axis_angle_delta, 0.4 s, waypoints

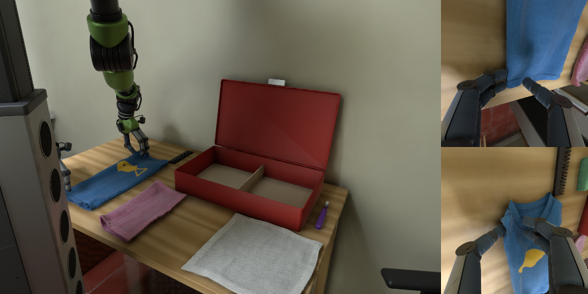R 478 -267 31, -29 -30 -91, -64 -65 42, 27, tips 0 -23 146, 12 21 147, -12 21 147. L 250 -35 31, -30 -30 -91, -63 -65 42, 26, tips 0 22 146, 12 -21 147, -12 -21 147. Base. Camera -679 -292 527, 89 -24 -39, -25 -97 2

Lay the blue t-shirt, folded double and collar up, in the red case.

right position: 0.7 0.7 0.9; rotation: 0.70 -0.71 0.02 1.5; gripper: 3.9; thumb: 0.0 -0.7 0.0; index: 0.0 0.6 0.0; middle: 0.0 0.7 0.0
left position: 0.6 0.7 1.0; rotation: 0.64 -0.76 0.01 2.1; gripper: 3.9; thumb: 0.0 0.7 0.0; index: 0.0 -0.8 0.0; middle: 0.0 -0.8 0.0
base: 0.0 0.0 0.0
